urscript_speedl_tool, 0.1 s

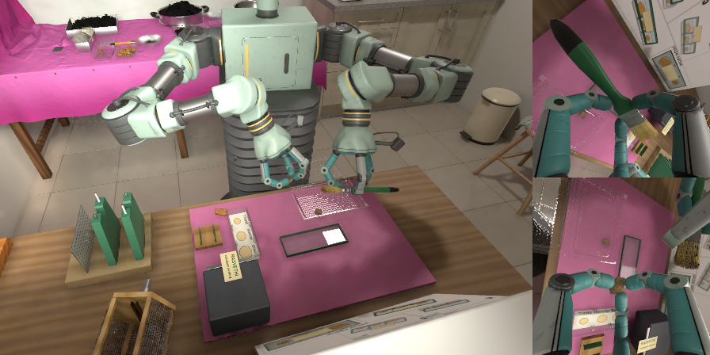R 70 536 582, 49 85 -21, -5 -22 -97, 18, tips 0 -19 132, 13 7 132, -15 9 132. L 197 518 523, -1 86 -50, 8 -50 -86, 31, tips 0 25 132, 19 -11 132, -20 -13 132. Base. Camera 688, 1 67 74, 100 -1 0

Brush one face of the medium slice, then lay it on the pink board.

speedl(in_tool([-0.038, 0.051, -0.072, -0.19, 0.31, -0.51]), a=5) # right
rq_move(249) # right
set_thumb([0.000, 0.000, 0.000]) # right
set_index([0.000, 0.000, 0.000]) # right
set_middle([0.000, 0.000, 0.000]) # right
speedl(in_tool([-0.112, -0.026, 0.008, 0.04, -0.04, 0.12]), a=5) # left
rq_move(225) # left
set_thumb([0.000, 0.000, 0.000]) # left
set_index([0.000, 0.000, 0.000]) # left
set_middle([0.000, 0.000, 0.000]) # left
set_base([0.000, 0.000, 0.00])
